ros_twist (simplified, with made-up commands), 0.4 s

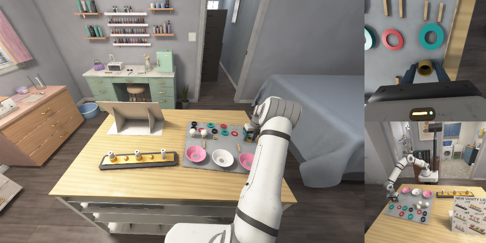R 658 -278 848, 0 0 -100, 10 -100 0, 50. Base. Camera 9 153 1514, 78 2 -63, 3 -100 0

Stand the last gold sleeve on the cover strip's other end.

twist: {linear: {x: 0.001, y: 0.000, z: -0.001}, angular: {x: 0.00, y: 0.00, z: 0.00}}
gripper: {position: 0.030}
cmd_vel: {linear: {x: 0.000, y: 0.000}, angular: {z: 0.000}}
